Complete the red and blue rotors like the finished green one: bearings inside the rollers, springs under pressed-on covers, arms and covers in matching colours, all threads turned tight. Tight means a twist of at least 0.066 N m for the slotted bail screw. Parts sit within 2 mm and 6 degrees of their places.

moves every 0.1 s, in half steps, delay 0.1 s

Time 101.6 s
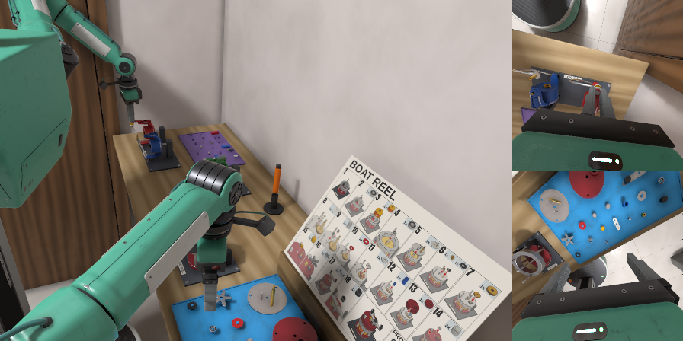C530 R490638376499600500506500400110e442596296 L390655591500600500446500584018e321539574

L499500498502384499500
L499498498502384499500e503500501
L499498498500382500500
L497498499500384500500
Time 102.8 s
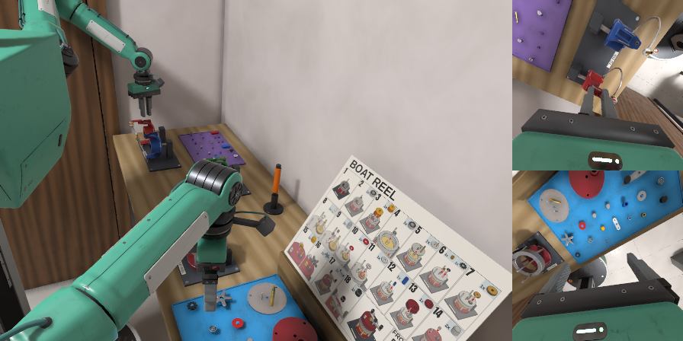C530 R490639376499600500506500400110e442596296 L407649593499600500430499428015e330540579

L586526508501442497500
L586546508502438499500
L593560508502434499500
L600570509500430500500
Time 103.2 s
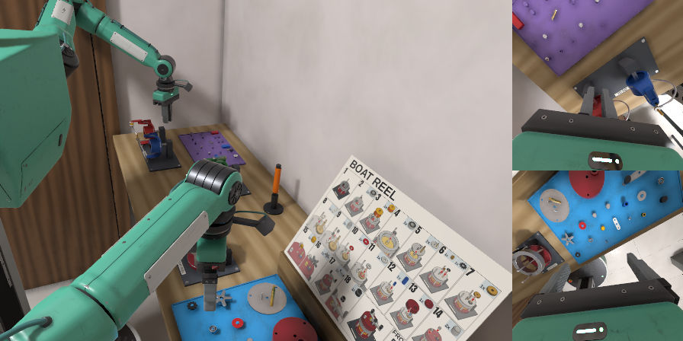C530 R490638376499600500506500400110e442596296 L426657595500600500468500405015e344552589

L604570511502428499500
L601568510502428499500
L591562509502432499500
L571550507502446499500
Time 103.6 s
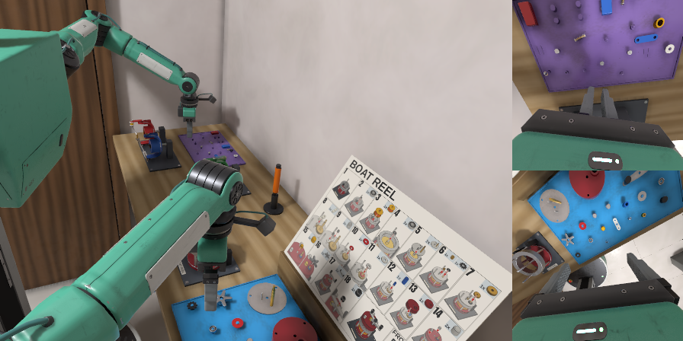C530 R490639376499600499506499400110e442596296 L448672597499600500518500402015e363571595

L549534504502464499500
L524514502502482499500
hold
hold
